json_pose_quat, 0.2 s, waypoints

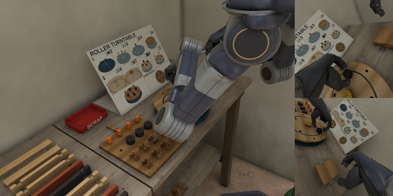R 420 -291 933, 0 0 -100, 84 54 0, 42, tips 15 18 124, 24 75 125, 6 75 125, -10 40 66, -22 39 60. L 448 -27 887, 0 -1 -100, -92 38 0, 35, tips 15 -22 124, 23 -72 125, 7 -71 125, -10 -41 61, -22 -40 55. Base. Camera -106 714 1413, 61 -59 -53, -74 -67 -9
{"right": {"position": [0.420, -0.291, 0.933], "rotation": [0.001, 0.481, 0.877, 0.002], "gripper": 0.042, "thumb": [0.015, 0.018, 0.124], "index": [0.024, 0.075, 0.125], "middle": [0.006, 0.075, 0.125], "ring": [-0.010, 0.040, 0.066], "little": [-0.022, 0.039, 0.060]}, "left": {"position": [0.448, -0.027, 0.887], "rotation": [0.005, 0.556, -0.831, 0.005], "gripper": 0.035, "thumb": [0.015, -0.022, 0.124], "index": [0.023, -0.072, 0.125], "middle": [0.007, -0.071, 0.125], "ring": [-0.010, -0.041, 0.061], "little": [-0.022, -0.040, 0.055]}, "base": [0.000, 0.000, 0.000]}

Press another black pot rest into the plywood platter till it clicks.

{"right": {"position": [0.419, -0.291, 0.933], "thumb": [0.014, 0.018, 0.124], "little": [-0.021, 0.039, 0.060]}, "left": {"position": [0.447, -0.003, 0.901], "rotation": [0.005, 0.556, -0.831, 0.004], "gripper": 0.043, "thumb": [0.015, -0.018, 0.124], "index": [0.023, -0.075, 0.125], "middle": [0.007, -0.075, 0.125], "ring": [-0.010, -0.041, 0.064], "little": [-0.021, -0.039, 0.058]}}
